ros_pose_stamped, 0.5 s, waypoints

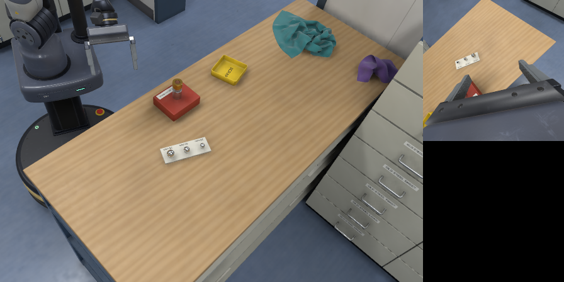R 369 190 1089, 66 -7 -75, -11 -99 -1, 110. Camera 1183 64 1883, -50 30 -81, 39 92 10
pose: {position: {x: 0.3686, y: 0.1901, z: 1.0894}, orientation: {x: 0.933, y: -0.055, z: 0.356, w: 0.017}}
gripper: {position: 0.1100}

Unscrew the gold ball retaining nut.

pose: {position: {x: 0.3700, y: 0.2241, z: 1.0882}, orientation: {x: 0.973, y: 0.064, z: 0.221, w: -0.021}}
